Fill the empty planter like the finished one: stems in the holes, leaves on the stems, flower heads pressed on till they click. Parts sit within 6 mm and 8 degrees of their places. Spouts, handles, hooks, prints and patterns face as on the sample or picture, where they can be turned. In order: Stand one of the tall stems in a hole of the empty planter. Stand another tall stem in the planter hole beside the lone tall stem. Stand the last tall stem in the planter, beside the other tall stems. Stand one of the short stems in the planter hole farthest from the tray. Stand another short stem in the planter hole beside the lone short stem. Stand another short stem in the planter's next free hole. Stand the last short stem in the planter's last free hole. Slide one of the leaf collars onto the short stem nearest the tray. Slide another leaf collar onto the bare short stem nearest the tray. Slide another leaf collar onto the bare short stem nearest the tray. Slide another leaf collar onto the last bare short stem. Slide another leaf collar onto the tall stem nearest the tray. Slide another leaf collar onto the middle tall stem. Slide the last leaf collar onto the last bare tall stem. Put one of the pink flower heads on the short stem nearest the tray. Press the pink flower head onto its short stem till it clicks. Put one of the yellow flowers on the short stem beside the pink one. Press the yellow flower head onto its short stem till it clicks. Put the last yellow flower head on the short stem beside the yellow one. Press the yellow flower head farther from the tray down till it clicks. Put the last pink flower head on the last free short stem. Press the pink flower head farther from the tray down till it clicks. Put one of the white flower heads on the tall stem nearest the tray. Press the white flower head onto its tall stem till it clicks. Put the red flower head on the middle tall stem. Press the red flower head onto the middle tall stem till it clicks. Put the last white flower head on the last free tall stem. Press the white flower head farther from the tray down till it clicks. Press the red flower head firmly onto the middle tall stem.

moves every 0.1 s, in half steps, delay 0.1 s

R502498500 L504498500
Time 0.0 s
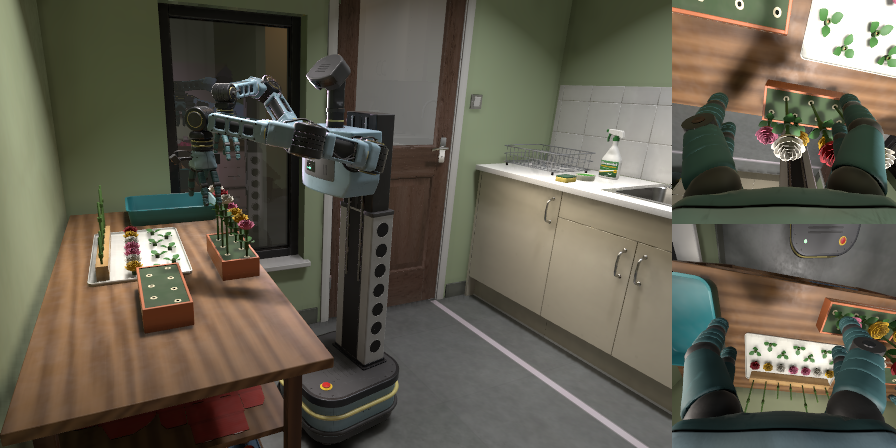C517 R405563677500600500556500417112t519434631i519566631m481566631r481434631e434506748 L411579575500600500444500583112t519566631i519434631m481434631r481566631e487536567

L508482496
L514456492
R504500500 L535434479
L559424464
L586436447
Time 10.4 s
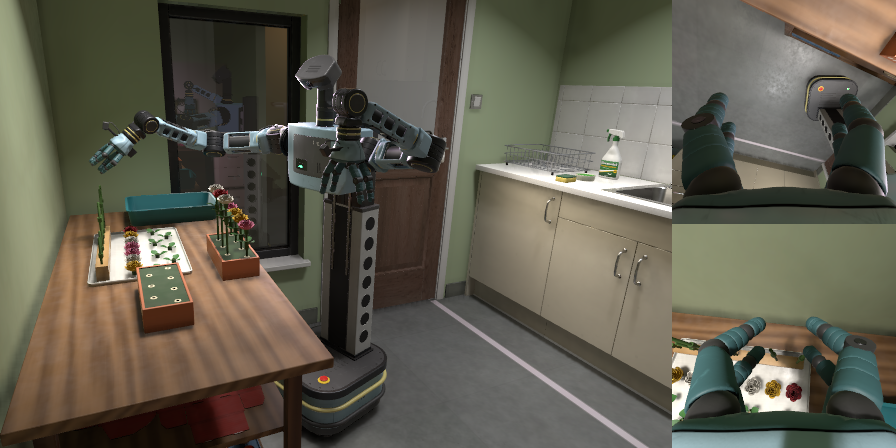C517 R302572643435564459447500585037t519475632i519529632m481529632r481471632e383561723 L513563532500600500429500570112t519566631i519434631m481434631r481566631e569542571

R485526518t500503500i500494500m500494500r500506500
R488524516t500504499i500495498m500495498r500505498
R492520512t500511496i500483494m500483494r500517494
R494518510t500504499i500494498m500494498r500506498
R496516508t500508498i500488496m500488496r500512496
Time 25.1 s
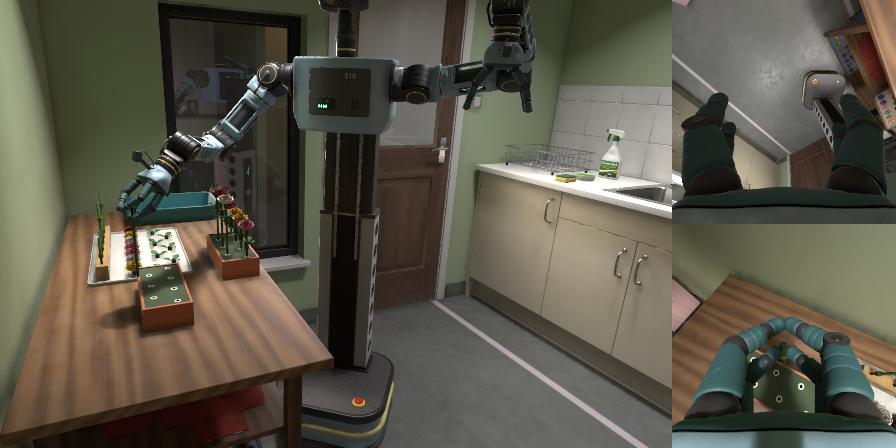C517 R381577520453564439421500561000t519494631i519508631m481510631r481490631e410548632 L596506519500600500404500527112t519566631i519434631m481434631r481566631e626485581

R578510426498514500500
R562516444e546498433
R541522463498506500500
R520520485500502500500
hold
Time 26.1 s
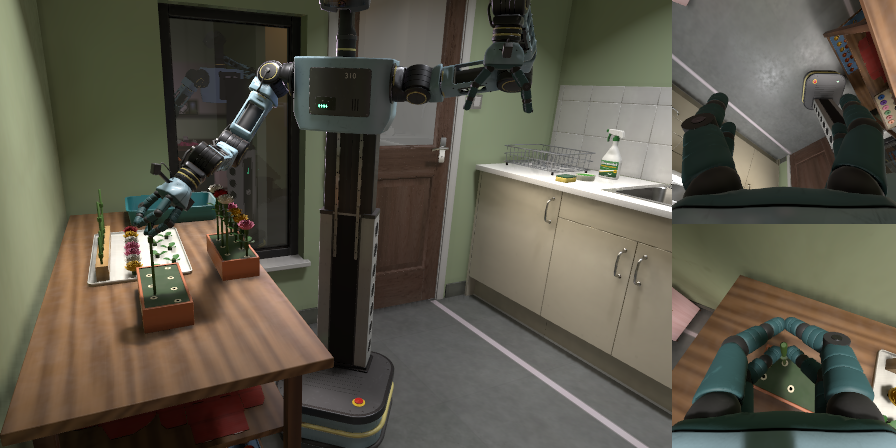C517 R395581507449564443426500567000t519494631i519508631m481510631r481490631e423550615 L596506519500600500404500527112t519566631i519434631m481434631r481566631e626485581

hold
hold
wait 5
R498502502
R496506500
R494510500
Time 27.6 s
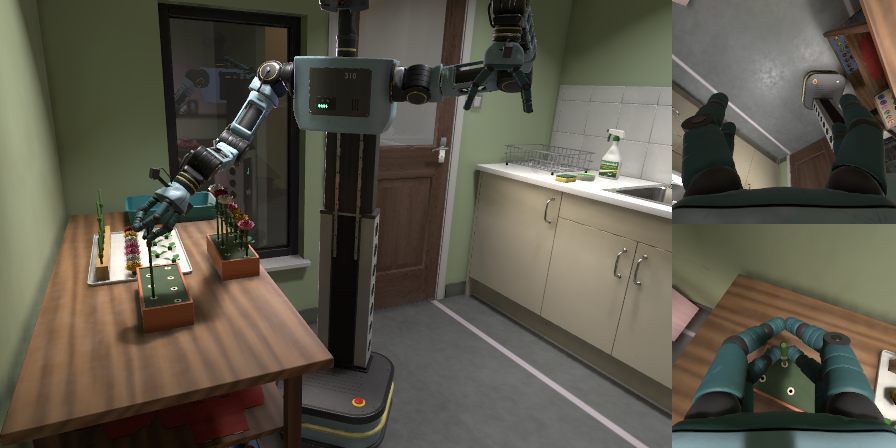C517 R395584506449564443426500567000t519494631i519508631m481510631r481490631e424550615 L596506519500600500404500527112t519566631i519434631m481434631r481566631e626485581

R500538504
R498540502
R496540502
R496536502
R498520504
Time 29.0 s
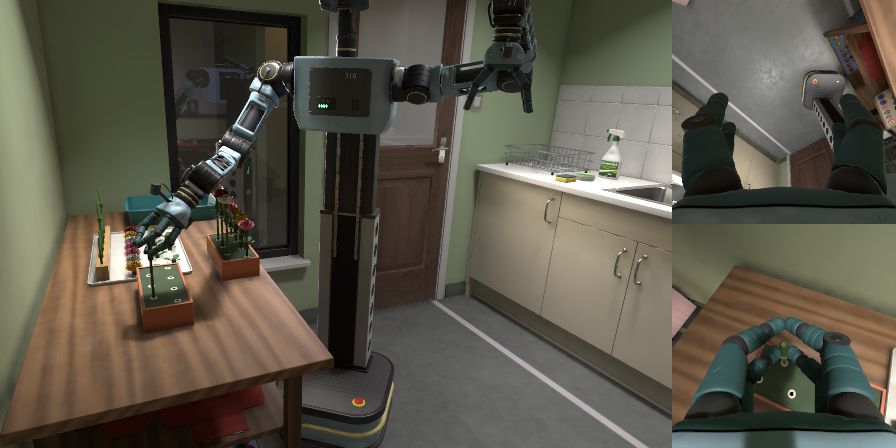C517 R395593506449564443426500567000t519494631i519508631m481510631r481490631e426551614 L596506519500600500404500527112t519566631i519434631m481434631r481566631e626485581

Rt500488500i500511500m500509500r500491500
Rt500489500m500509500r500491500
Rr500494500
Rm500503500
hold
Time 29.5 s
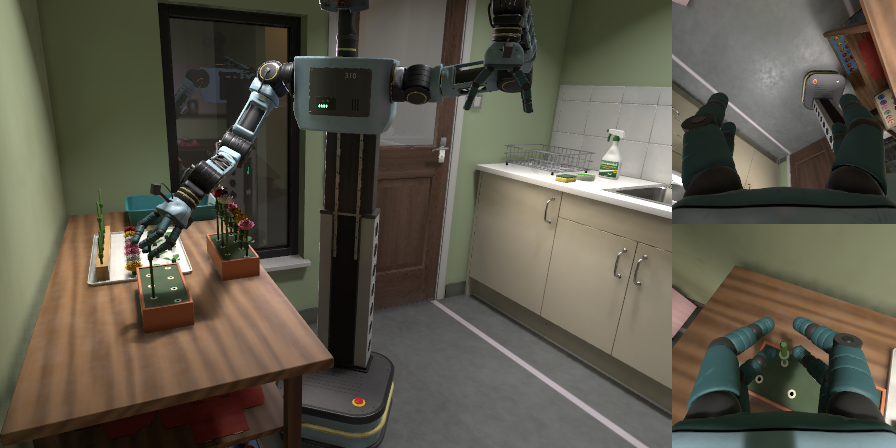C517 R395593506449564443426500567020t519482631i519518631m481518631r481482631e426550614 L596506519500600500404500527112t519566631i519434631m481434631r481566631e626485581

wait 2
R500482504
R500462504
R498438504e484492500
R496426506e480488499
R483426521e472492513
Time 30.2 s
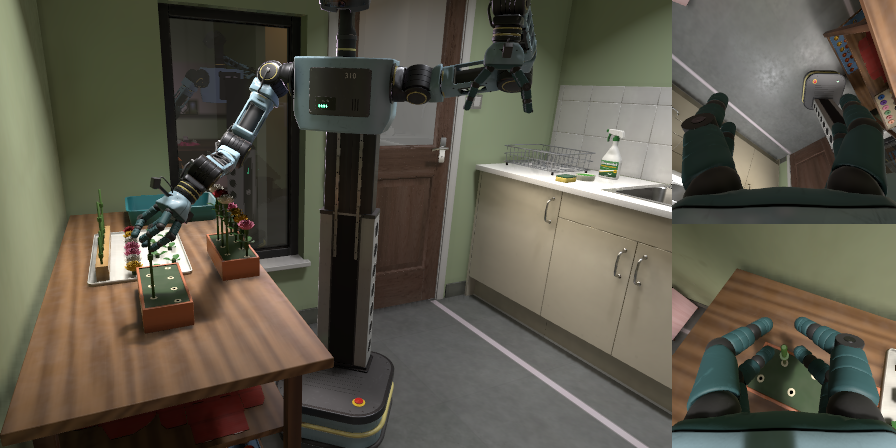C517 R395588506449564443426500567022t519481631i519519631m481519631r481481631e425550615 L596506519500600500404500527112t519566631i519434631m481434631r481566631e626485581

R467434541500504500500e467496529
R444448570500508500500
R429460590500512500500
R419474604500514500500
R415482607500518500500e458496579
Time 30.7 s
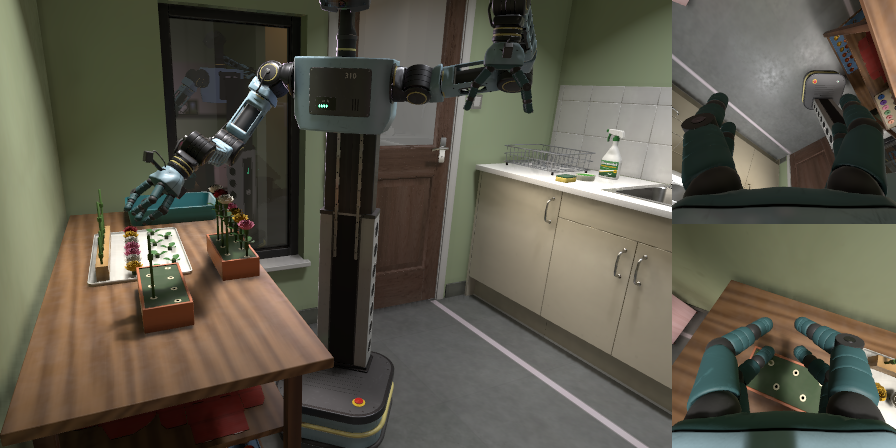C517 R387575516447564445428500569022t519481631i519519631m481519631r481481631e417550623 L596506519500600500404500527112t519566631i519434631m481434631r481566631e626485581

R413486607500520500500
R413490607500522500500
R413494607500524500500
R413498607500524500500e476484571
R413500607500526500500e478482567
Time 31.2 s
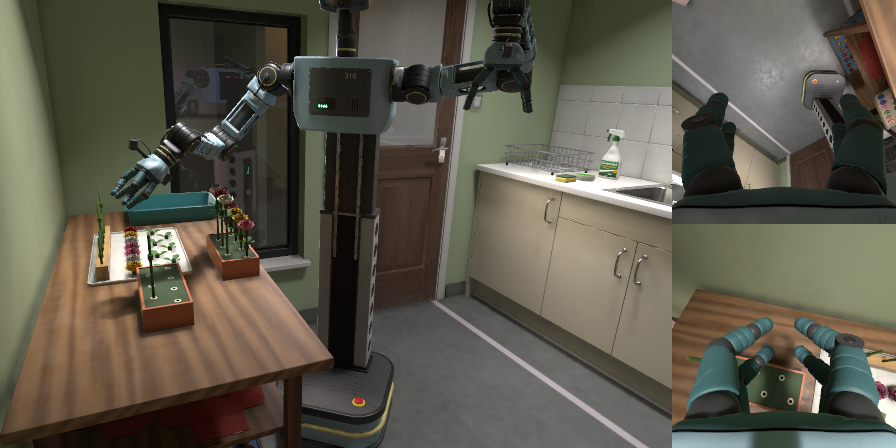C517 R368572539440564452438501579022t519481631i519519631m481519631r481481631e409549640 L596506519500600500404500527112t519566631i519434631m481434631r481566631e626485581

R413500607500526502500
R413502607502526502500
R413504605502524500500
R411506605502524500500e494482554
R411510605500522500500e496482552
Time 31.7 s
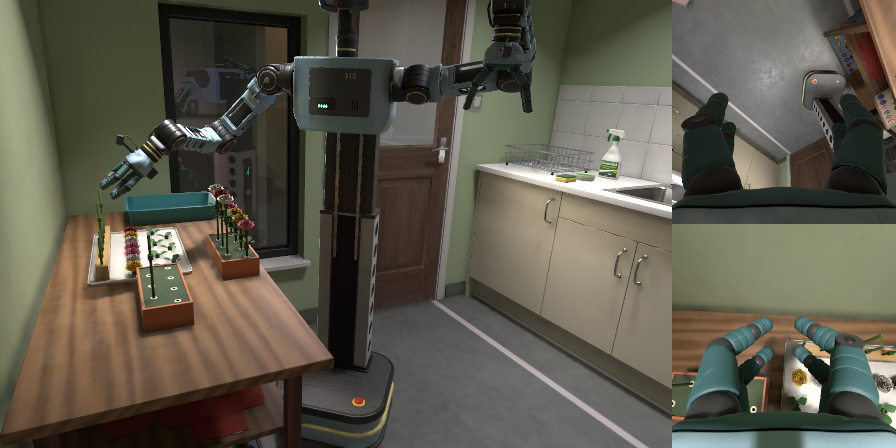C517 R350572561433564464453501588022t519481631i519519631m481519631r481481631e406545655 L596506519500600500404500527112t519566631i519434631m481434631r481566631e626485581

R411512605500522502500e499482548
R413516605500520502500e503486542
R415520601500518502500e503488534
R421526594502514500500e503492528
R440532572e501496518
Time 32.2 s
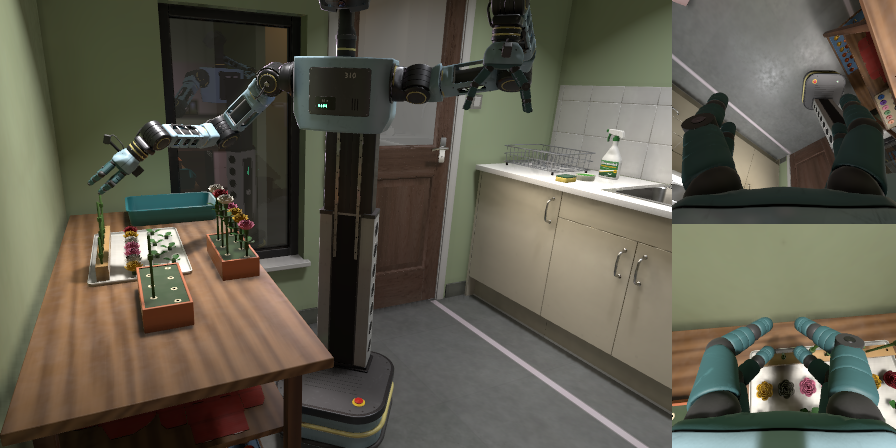C517 R330575583428564474467501594022t519481631i519519631m481519631r481481631e406541665 L596506519500600500404500527112t519566631i519434631m481434631r481566631e626485581

R458532551e502498510
R479524527e502500504
R492512514500502502500
hold
hold
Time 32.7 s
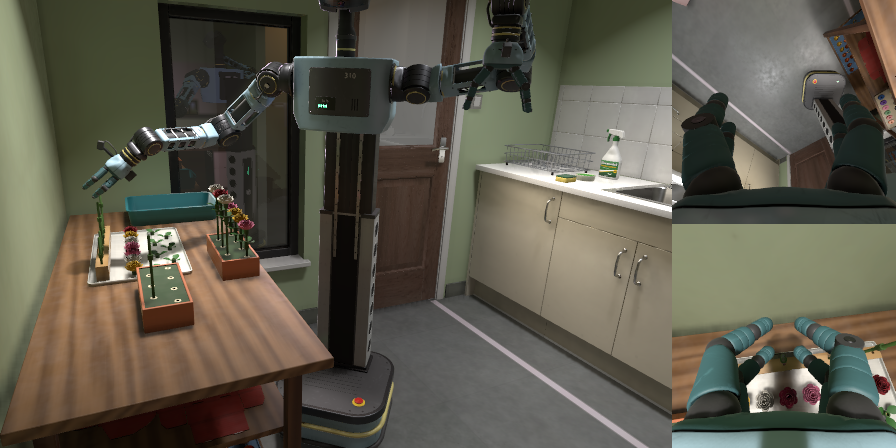C517 R321581594427565477470500595022t519481631i519519631m481519631r481481631e406541668 L596506519500600500404500527112t519566631i519434631m481434631r481566631e626485581

hold
hold
hold
R502500500
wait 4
R500498502
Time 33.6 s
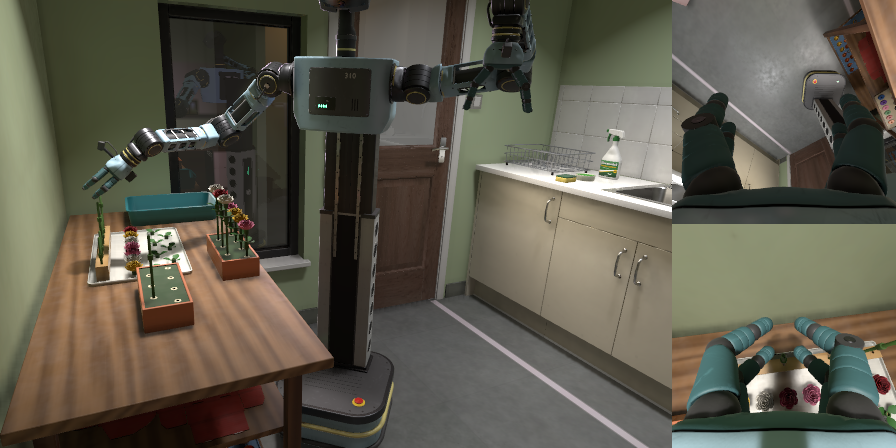C517 R321581593427564477471500596022t519481631i519519631m481519631r481481631e406541668 L596506519500600500404500527112t519566631i519434631m481434631r481566631e626485581

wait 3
R502518502
R502538500
R502556500
R502562500e508514484
R500558500
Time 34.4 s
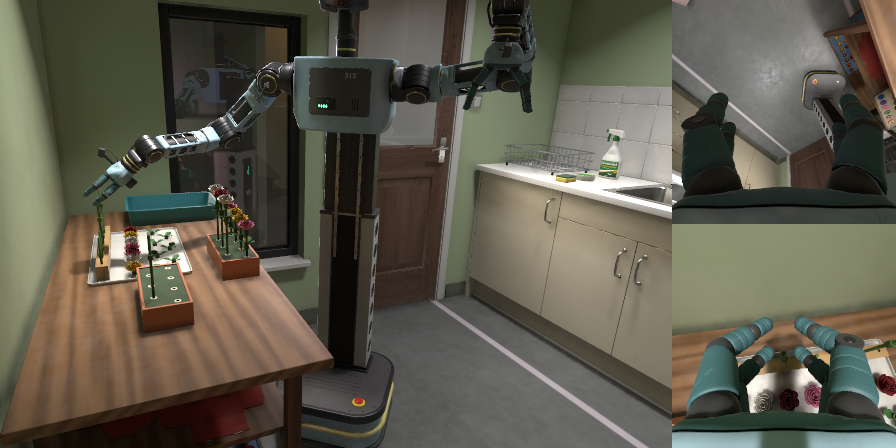C517 R321587593427564478471500596022t519481631i519519631m481519631r481481631e407543666 L596506519500600500404500527112t519566631i519434631m481434631r481566631e626485581

R500550502t500505500i500495500m500494500r500506500
R502534502
R502520502t500505500i500495500m500494500r500506500
Rt500505500i500495500m500494500r500506500
Rt500505500i500495500m500494500r500506500
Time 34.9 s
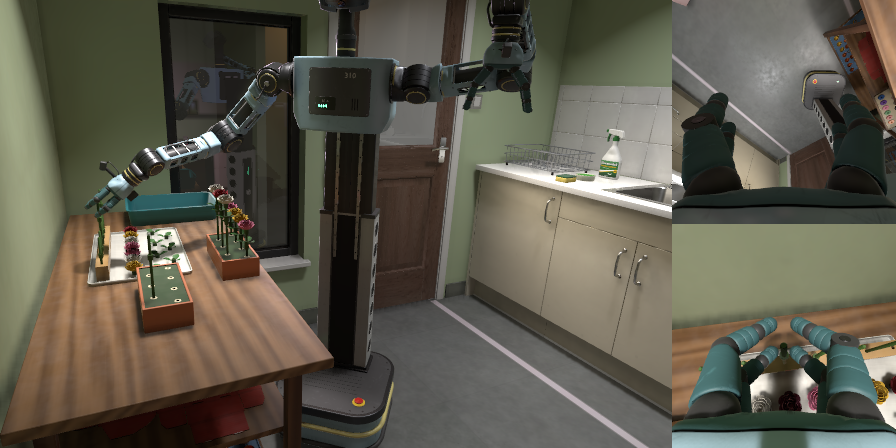C517 R321596593427564477471500596012t519486631i519514631m481514631r481486631e409545664 L596506519500600500404500527112t519566631i519434631m481434631r481566631e626485581

Rt500505500i500495500m500494500r500506500
Rt500505500i500495500m500494500r500506500
Rt500505500i500495500m500499499r500501499
Rt500505500i500495500
Rt500501499i500497499m500493497r500507497
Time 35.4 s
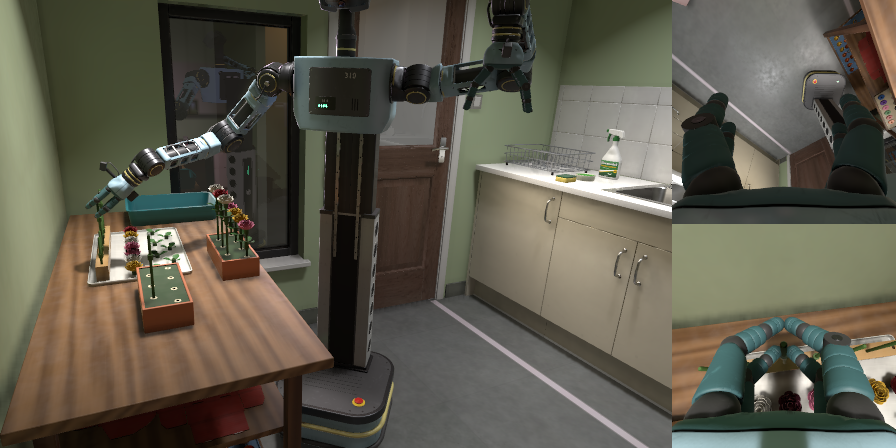C517 R321596593427564477471500596000t519493631i519508631m481510632r481490632e409546664 L596506519500600500404500527112t519566631i519434631m481434631r481566631e626485581

Ri500498498
hold
Rr500506498
R502496502m500494498
R502482502
R500462502
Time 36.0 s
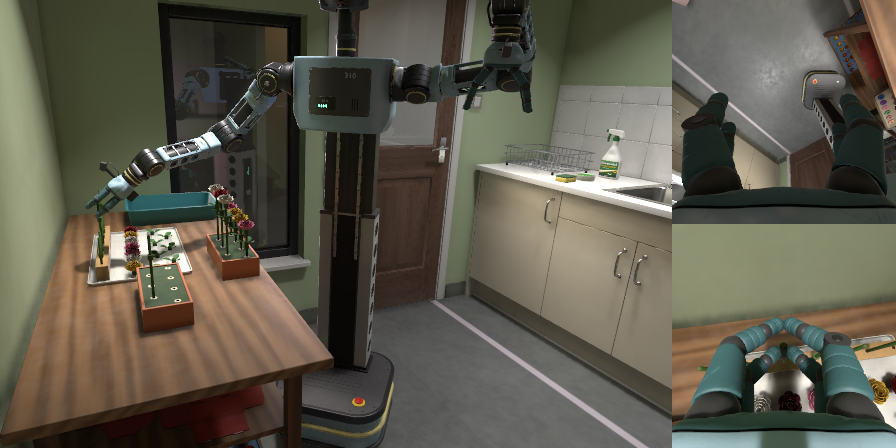C517 R321596593427564477471500596000t519493631i519507630m481509632r481490632e409545664 L596506519500600500404500527112t519566631i519434631m481434631r481566631e626485581

R500440502
R504426498e483478520
R520434485500498498500
R541450467500494498500
R566470446500486500500
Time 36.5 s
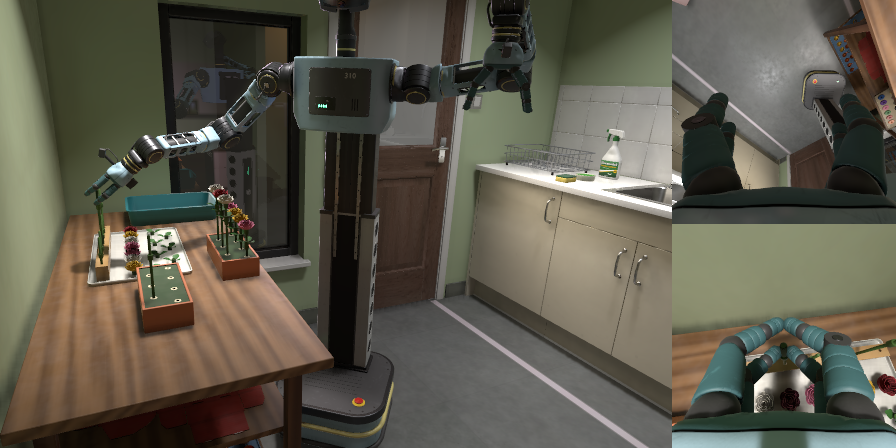C517 R322585592427564477470500596000t519493631i519507630m481509632r481490632e407542667 L596506519500600500404500527112t519566631i519434631m481434631r481566631e626485581

R584482431500478500500e506506498
R594488421500470500500e504504498
R597490419500464500500e500500498
R597490419498460500500e496498496
R595490419498456500500e492496494
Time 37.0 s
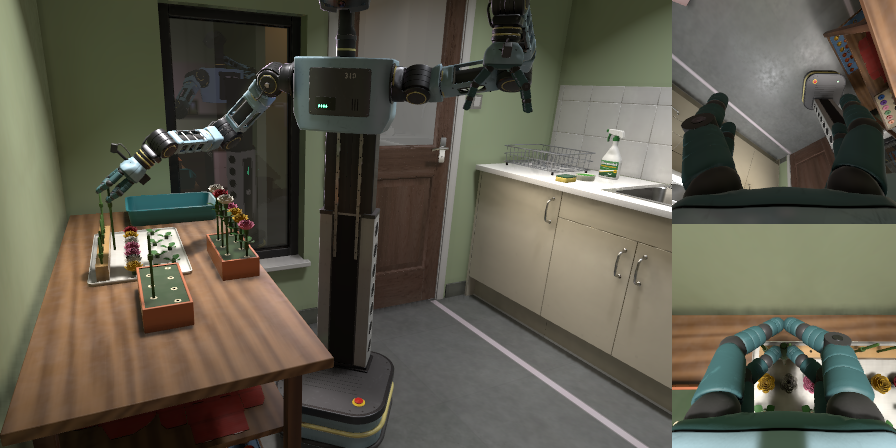C517 R339580578432565466455500589000t519493631i519507630m481509632r481490632e408543667 L596506519500600500404500527112t519566631i519434631m481434631r481566631e626485581

R593490417498456498500e488492488
R589490417500454498500e485492482
R587488415500454498500e481490473
R585486413500454500500e477490467
R581484408498454500500
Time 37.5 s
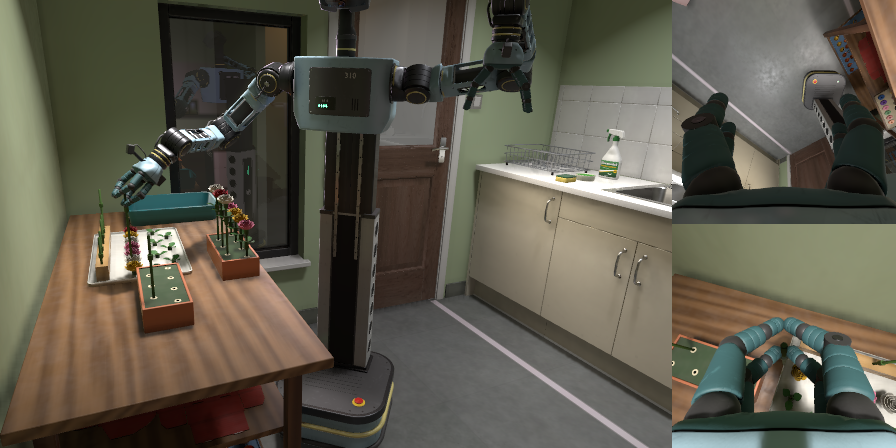C517 R360578559446565446429500571000t519493631i519507630m481509632r481490632e406542664 L596506519500600500404500527112t519566631i519434631m481434631r481566631e626485581

R579484404498456500500
R575488400498458498500
R571494398500460498500
R567506400500466498500
R561518410500472500500
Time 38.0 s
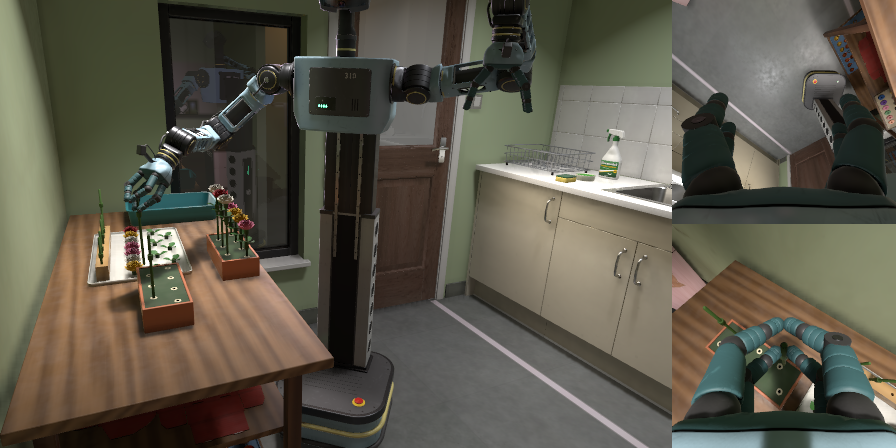C517 R377576538465565432411500546000t519493631i519507630m481509632r481490632e403542652 L596506519500600500404500527112t519566631i519434631m481434631r481566631e626485581

R548528429498482500500
R533528453498490500500
R519520477
R508510492
hold
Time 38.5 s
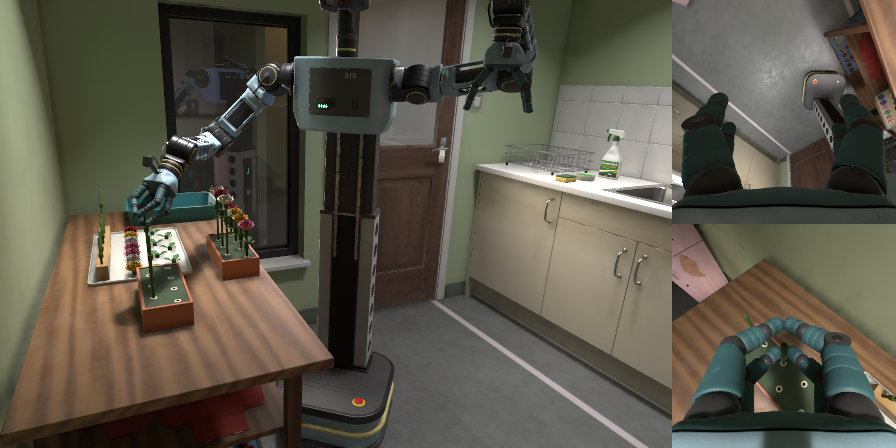C517 R387581523474565428406500534000t519493631i519507630m481509632r481490632e406546639 L596506519500600500404500527112t519566631i519434631m481434631r481566631e626485581

hold
hold
hold
hold
R498498504
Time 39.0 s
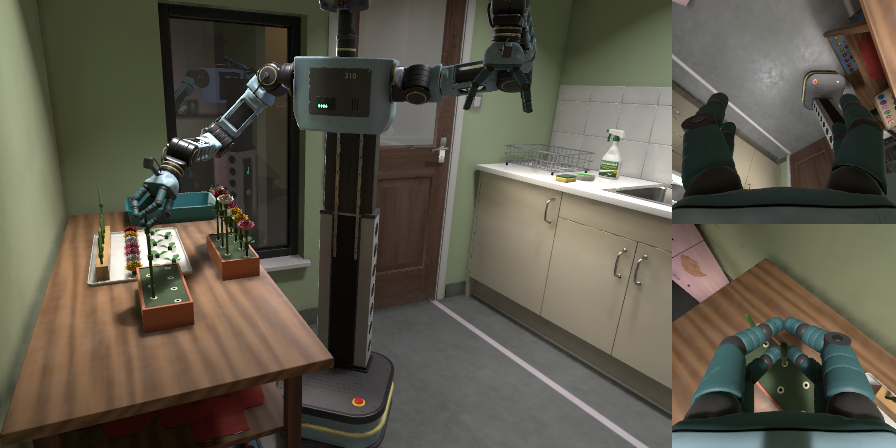C517 R387581523475565428406500534000t519493631i519507630m481509632r481490632e407546639 L596506519500600500404500527112t519566631i519434631m481434631r481566631e626485581

hold
hold
hold
hold
hold
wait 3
